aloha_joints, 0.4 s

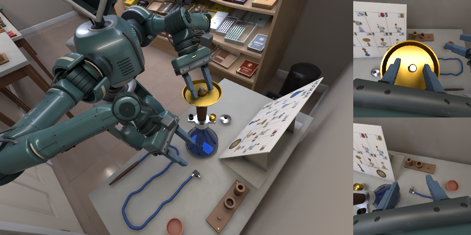R joints 124 78 -113 126 -108 67 49, 473 -318 290, 64 3 -77, 5 -100 0, 61. L joints 93 2 -67 92 -113 91 47, 466 -128 355, 44 -35 -83, -62 -78 0, 50. Torso joints 330. Base. Camera 575 -519 722, -31 55 -77, 93 36 -11
[1.619, 0.029, -1.165, 1.597, -1.974, 1.585, 0.817, 0.46, 2.161, 1.367, -1.973, 2.202, -1.882, 1.161, 0.858, 0.55, 0.330, 0.000, 0.000, 0.000]

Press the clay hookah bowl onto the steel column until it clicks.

[1.636, 0.032, -1.151, 1.602, -1.956, 1.602, 0.820, 0.46, 2.134, 1.389, -1.983, 2.194, -1.940, 1.188, 0.935, 0.72, 0.330, 0.000, 0.000, 0.000]
